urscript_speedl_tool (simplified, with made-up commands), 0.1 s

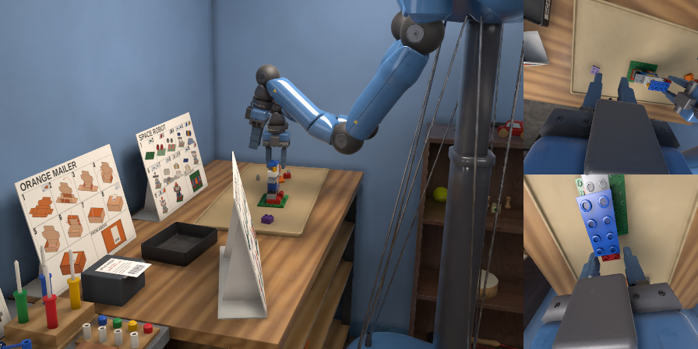R 54 573 2076, 0 100 0, -98 0 19, 43. L -21 439 1853, -18 98 11, 19 -8 98, 30. Base. Camera 706, 0 28 96, 100 0 0

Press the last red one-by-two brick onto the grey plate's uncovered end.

right: speedl(in_tool([-0.075, -0.004, -0.044, 0.04, -0.01, -0.13]), a=5)
right: rq_move(138)
left: speedl(in_tool([0.000, 0.000, 0.000, 0.00, 0.00, 0.00]), a=5)
left: rq_move(173)
set_base([0.000, 0.000, 0.00])
